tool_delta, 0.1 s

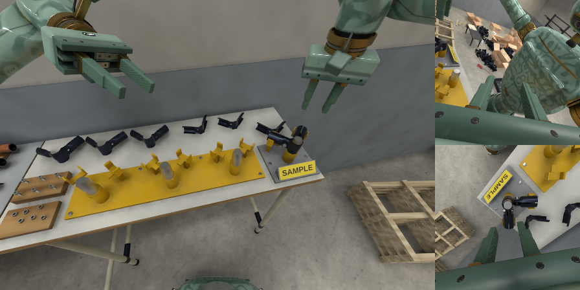R 234 241 326, 5 100 2, -93 4 36, 34. L -136 145 245, 77 31 -56, -45 -36 -82, 46. Base. Head 0 50. Camera 451, 0 77 64, 100 0 0

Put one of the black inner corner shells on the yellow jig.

R471514533502498514500 L457482493494462528500 B500500500
